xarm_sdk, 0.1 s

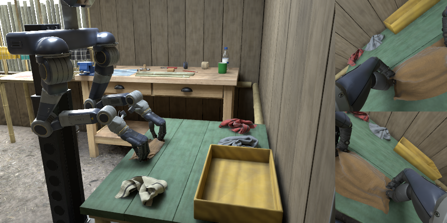R 361 -89 16, 9 8 -99, 99 5 10, 0, tips 16 38 125, 22 51 126, 4 51 125, -13 47 122, -28 49 109. L 376 104 17, 9 -9 -99, -99 5 -9, 0, tips 15 -38 125, 22 -52 126, 5 -49 126, -13 -47 122, -27 -49 110. Base. Camera 776 -1149 580, -26 92 -30, 97 26 -2
right.set_servo_cartesian([361.1, -89.3, 16.4, 174.4, -4.4, 93.2])
right.set_gripper_position(0)
right.move_thumb(15.5, 38.2, 124.9)
right.move_index(22.5, 51.2, 125.9)
right.move_middle(4.4, 51.2, 125.2)
right.move_ring(-12.8, 46.5, 122.1)
right.move_little(-27.9, 48.8, 109.2)
left.set_servo_cartesian([376.0, 104.3, 16.9, -174.6, -4.7, -93.1])
left.set_gripper_position(0)
left.move_thumb(15.2, -38.1, 125.1)
left.move_index(22.4, -51.7, 126.1)
left.move_middle(4.7, -49.5, 126.4)
left.move_ring(-12.7, -46.8, 121.8)
left.move_little(-27.2, -49.1, 109.6)
base.move(0.0, 0.0, 0.0)

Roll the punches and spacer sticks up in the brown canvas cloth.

right.set_servo_cartesian([361.5, -89.2, 15.1, 174.4, -4.4, 93.2])
right.move_thumb(18.2, 69.9, 110.2)
right.move_index(19.2, 31.5, 116.4)
right.move_middle(4.6, 43.6, 120.7)
right.move_little(-27.8, 48.8, 109.3)
left.set_servo_cartesian([375.7, 104.8, 14.7, -174.8, -4.6, -93.1])
left.move_thumb(18.1, -69.2, 110.2)
left.move_index(19.0, -33.3, 118.2)
left.move_middle(4.9, -39.9, 120.5)
left.move_little(-27.1, -49.1, 109.6)
base.move(-0.1, -0.1, 0.0)
